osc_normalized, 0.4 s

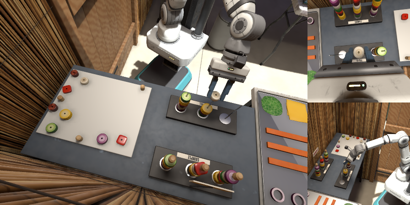R 487 451 185, 50 20 -84, 38 -93 1, 35. Camera 857 415 665, -39 -22 -89, -60 80 6

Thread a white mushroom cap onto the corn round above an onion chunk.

[-0.021, 0.028, -0.004, -0.006, -0.003, 0.012, 0.40]
